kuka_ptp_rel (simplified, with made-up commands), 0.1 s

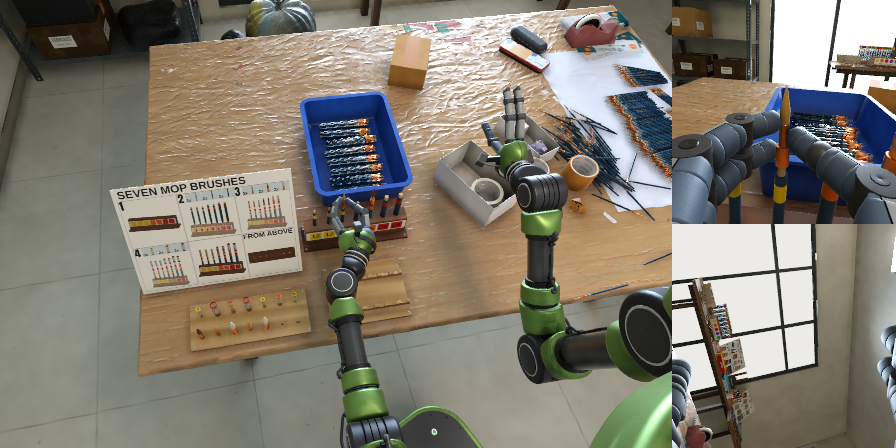R joints 25 5 131 0 -70 0, 598 -462 1159, 88 -41 26, -23 11 97, 126, tips 0 -75 146, 12 74 147, -12 74 147. L joints -25 16 73 90 -35 -2, 707 -124 929, 94 -33 0, -33 -94 -3, 3, tips 0 10 145, 12 -10 146, -12 -11 147. Torso joints 583. Base. Camera 195 296 1912, 41 -32 -85, -57 -82 3

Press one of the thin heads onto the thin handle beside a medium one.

L: GRIP(0.0)
